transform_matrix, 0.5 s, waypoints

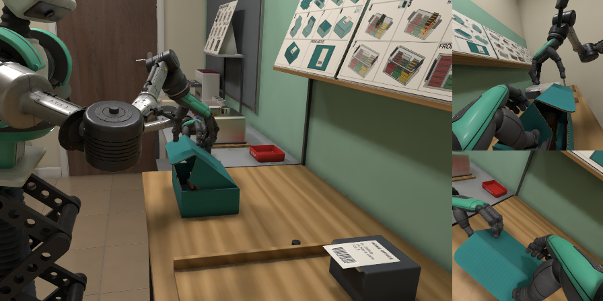R 474 -33 198, -10 14 -98, 98 16 -8, 71, tips 15 4 125, 21 90 126, 4 89 125, -12 90 121, -28 92 108. L 501 98 130, -12 -79 -60, -48 58 -66, 46, tips 15 -16 124, 20 -77 126, 4 -77 125, -12 -78 122, -28 -80 110. Base. Camera 313 -1041 459, 24 93 -28, 97 -24 3
right matrix: -0.145 0.984 -0.102 0.474 0.977 0.158 0.143 -0.033 0.157 -0.079 -0.984 0.198; gripper: 0.071; thumb: 0.015 0.004 0.125; index: 0.021 0.090 0.126; middle: 0.004 0.089 0.125; ring: -0.012 0.090 0.121; little: -0.028 0.092 0.108
left matrix: -0.869 -0.480 -0.120 0.501 -0.210 0.578 -0.789 0.098 0.448 -0.660 -0.603 0.130; gripper: 0.046; thumb: 0.015 -0.016 0.124; index: 0.020 -0.077 0.126; middle: 0.004 -0.077 0.125; ring: -0.012 -0.078 0.122; little: -0.028 -0.080 0.110
base: 0.000 0.000 0.000

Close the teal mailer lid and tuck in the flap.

right matrix: 0.011 0.983 -0.183 0.473 1.000 -0.012 -0.005 0.013 -0.007 -0.182 -0.983 0.184; thumb: 0.015 0.003 0.125; ring: -0.012 0.090 0.122; little: -0.027 0.091 0.108
left matrix: -0.869 -0.480 -0.121 0.501 -0.210 0.578 -0.789 0.098 0.448 -0.660 -0.603 0.130; gripper: 0.044; thumb: 0.015 -0.016 0.125; index: 0.021 -0.075 0.126; little: -0.028 -0.080 0.109
